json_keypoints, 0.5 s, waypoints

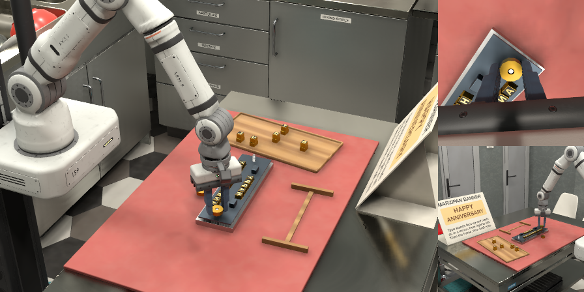R 552 -14 934, 1 -1 -100, -71 -70 0, 27. Base. Camera 1153 -1273 1982, -36 77 -53, 91 41 -2
{"arm": {"points": [550.9, -13.3, 1054.0, 568.7, 2.4, 934.0, 535.1, -30.7, 934.0]}, "base": [0.0, 0.0, 0.000]}

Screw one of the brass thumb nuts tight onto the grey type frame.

{"arm": {"points": [551.5, -13.5, 1053.4, 571.5, -20.6, 933.6, 533.3, -7.5, 933.2]}, "base": [0.5, 0.0, 0.000]}
